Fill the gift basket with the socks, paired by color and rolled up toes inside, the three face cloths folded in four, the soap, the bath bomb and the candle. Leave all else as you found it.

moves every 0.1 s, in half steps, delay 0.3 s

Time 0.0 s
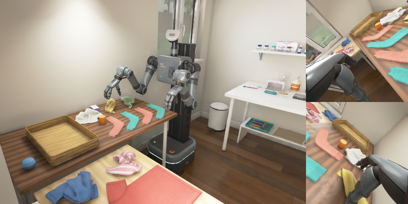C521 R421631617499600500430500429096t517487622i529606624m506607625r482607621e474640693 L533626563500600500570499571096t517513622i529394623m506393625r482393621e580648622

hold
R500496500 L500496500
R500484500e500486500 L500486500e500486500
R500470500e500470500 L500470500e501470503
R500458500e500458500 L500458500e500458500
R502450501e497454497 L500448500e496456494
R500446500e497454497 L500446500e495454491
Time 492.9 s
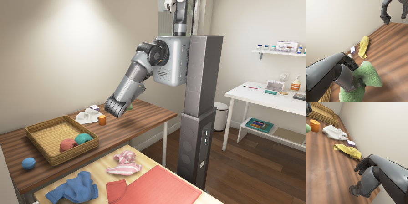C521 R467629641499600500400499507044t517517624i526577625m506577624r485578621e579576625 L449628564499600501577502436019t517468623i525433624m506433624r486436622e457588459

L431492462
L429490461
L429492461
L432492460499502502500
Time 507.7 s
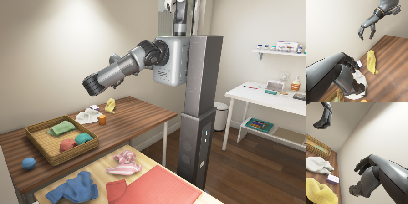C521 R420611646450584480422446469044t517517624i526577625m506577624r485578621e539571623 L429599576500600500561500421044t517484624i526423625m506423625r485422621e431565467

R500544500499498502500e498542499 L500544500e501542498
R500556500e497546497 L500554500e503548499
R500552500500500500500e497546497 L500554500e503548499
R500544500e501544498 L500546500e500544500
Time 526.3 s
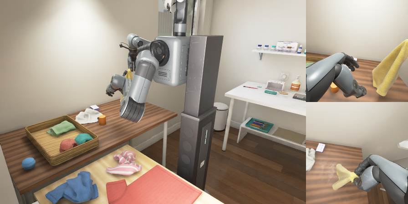C521 R458575608505593463485538591000t516541621i524555623m506557623r487553621e541547636 L442606561529571564591500459061t517492624i527414625m506414625r484414621e478583436

R487498484486524499500e489476500 L513506484503486499500t500501500i500499500r500499500
R487498484487522501500e495474502 L509506488503486499500
R488500487488520502500e499474504 L509506493503488499500t500501500m500499500
R490498487488520502500e500474504 L508504497502490501500
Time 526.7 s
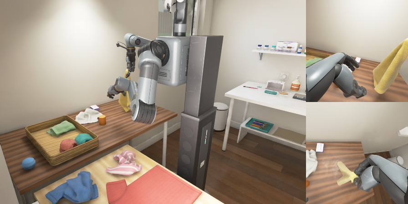C521 R455575604499588453501547588000t515541621i524555623m506557623r487553621e538542636 L444608558522570568595500469063t517493624i527413625m506413625r484413621e490585435

R490498487488520504500e500474504 L508504497500490500500t500501500i500499500r500499500
R489498485488520504500e501488503 L509504495500488500500e535506509
R489498485490520505500 L509502495503488499500t500501500m500499500e539498509
R489498485490520505500 L508504497503490499500e541496512
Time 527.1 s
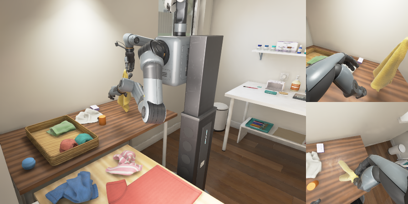C521 R452575600490584446514555582000t515541621i524555623m506557623r487553621e537536637 L445609556516569571598501478064t517494624i527413625m506412625r484413621e501586437

R491500486488520504500 L508506497502490501500t500501500i500499500r500499500
R489500485488520504500 L508504497502490501500
R489500485488520502500 L510506495501490498500t500501500m500499500
R489498485488520502500 L509504495501490498500
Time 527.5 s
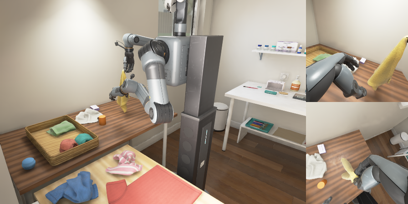C521 R449574597477577441525563573000t515541621i524555623m506557623r487553621e537536637 L447609555509568573599501487066t517494624i527412625m506412625r484412621e511587440

R489500485490518505500 L507504494502490501500
R493500491 L505502498502494501500
R499498497497504501500
hold
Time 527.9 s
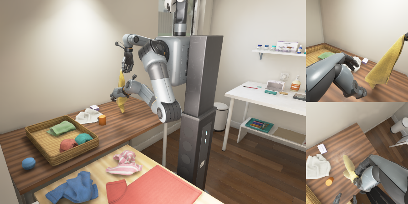C521 R446574593466572439534570563000t515541621i524555623m506557623r487553621e537538637 L448610554504567574600500495067t516495624i527411625m506411625r484411621e520586443

hold
R500500500
hold
hold
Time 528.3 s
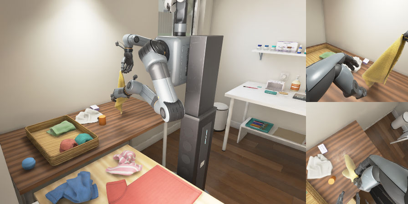C521 R445574593465571439535571562000t515541621i524555623m506557623r487553621e537539637 L449611555503567574600500496067t516495624i527411625m506411625r484411621e521586443

hold
hold
hold
hold
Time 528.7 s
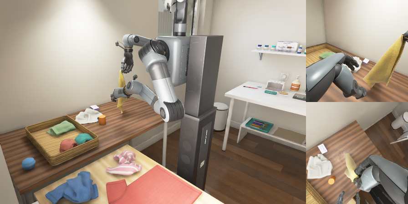C521 R445574593465571439535571562000t515541621i524555623m506557623r487553621e537539637 L449610555503567574600500496067t516495624i527411625m506411625r484411621e521586443

hold
hold
hold
hold
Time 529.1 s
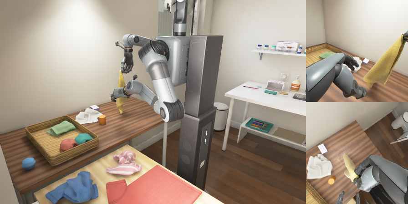C521 R445574593465571439535571562000t515541621i524555623m506557623r487553621e537539637 L449610555503567574600500496067t516495624i527411625m506411625r484411621e521586443

hold
hold
hold
hold
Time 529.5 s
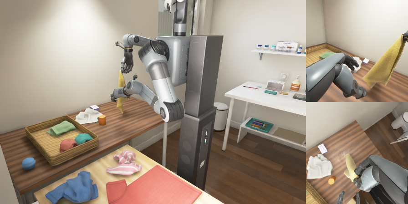C521 R445574593465571439535571562000t515541621i524555623m506557623r487553621e537539637 L449610555503567574600500496067t516495624i527411625m506411625r484411621e521586443

hold
hold
hold
hold
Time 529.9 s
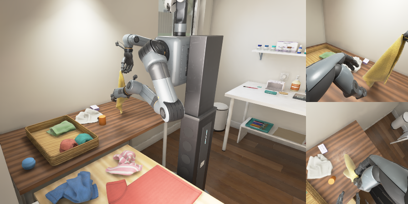C521 R445574593465571439535571562000t515541621i524555623m506557623r487553621e537539637 L449610555503567574600500496067t516495624i527411625m506411625r484411621e521586443

hold
hold
hold
hold
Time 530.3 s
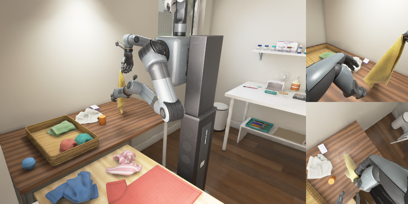C521 R445574593465571439535571562000t515541621i524555623m506557623r487553621e537539637 L449610555503567574600500496067t516495624i527411625m506411625r484411621e521586443

hold
hold
hold
hold
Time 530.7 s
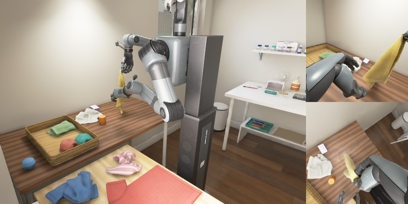C521 R445574593465571439535571562000t515541621i524555623m506557623r487553621e537539637 L449610555503567574600500496067t516495624i527411625m506411625r484411621e521586443

hold
hold
hold
hold
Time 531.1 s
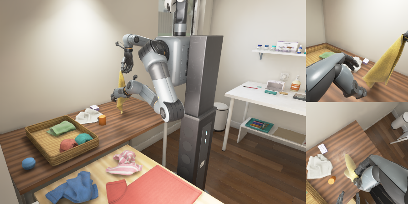C521 R445574593465571439535571562000t515541621i524555623m506557623r487553621e537539637 L449610555503567574600500496067t516495624i527411625m506411625r484411621e521586443

hold
hold
hold
hold
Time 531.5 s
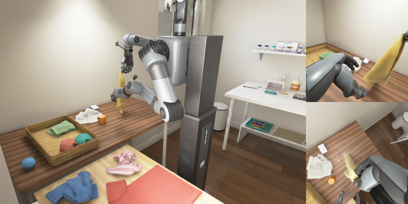C521 R445574593465571439535571562000t515541621i524555623m506557623r487553621e537539637 L449610555503567574600500496067t516495624i527411625m506411625r484411621e521586443

R508500501500486500500 L497500501500502500500
R518500503500472500500 L495500502500504500500i500501500
R522500504500468500500 L493498502500506500500i500501500
R520500504503466499500 L494498500500506500500i500501500
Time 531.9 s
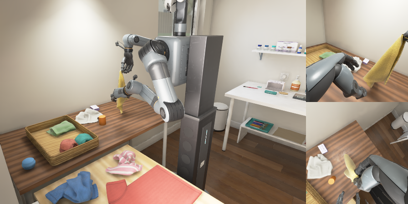C521 R446574593466571438534571562000t515541621i524555623m506557623r487553621e537539637 L449611555503567574600500495067t516495624i527411625m506411625r484411621e521586443

R521500502503466499500 L494498500500506500500i500499500
R521500502500468500500 L493498502500506500500i500500501r500501500
R521500502500468500500 L495498502500506500500i500499500m500501500
R521500502500466500500 L495500502498506499500i500501500
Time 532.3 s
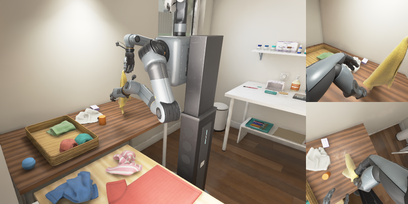C521 R451574594482572433518570570000t515541621i524555623m506557623r487553621e539538637 L447610555507567574600500491067t516495624i527412625m506411625r484411621e516587441

R521500502501466498500 L495500502498506499500
R521500502501468498500 L493498502500506500500t500499500m500501500
R518500503500470500500 L493498502500508500500t500497500i500501500m500501500
R516500504502470501500 L492498503500510500500t500499500
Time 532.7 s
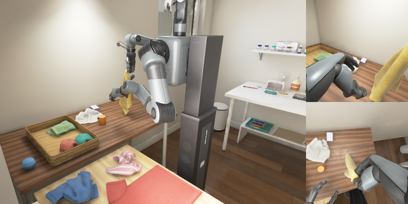C521 R456574594499572430500570572000t516541621i524555623m506556623r487553621e541538638 L446610555510567573599500486067t516495624i527412625m506412625r484412621e511587439

R514498503502468501500 L492500503500510500500t500497500i500502500m500501500
R514498503502468501500 L492500503500510500500t500501500i500499500r500501500
R514500503500470500500 L491500505500510500500t501500500i500500499
R514500503500470500500 L491500505500510500500i500499500
